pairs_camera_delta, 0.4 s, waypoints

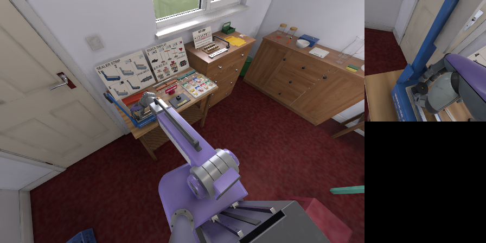R -332 -34 906, -8 62 78, -98 -21 7, 23, tips 16 27 122, 24 64 123, 7 65 123, -8 28 65, -17 31 56. Base. Camera 831, 0 -55 -84

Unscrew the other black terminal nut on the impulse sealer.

position x=+1 y=+1 z=+1 rotation rx=-0.4 ry=+18.1 rz=+26.5 grip=+9 thumb thumb_x=-1 thumb_y=-6 thumb_z=+0 index index_x=+0 index_y=+7 index_z=+0 middle middle_x=+0 middle_y=+6 middle_z=-1 ring ring_x=+1 ring_y=+0 ring_z=+3 little little_x=+0 little_y=+0 little_z=+2 | base forward=+0 left=+0 turn_left=+0.0
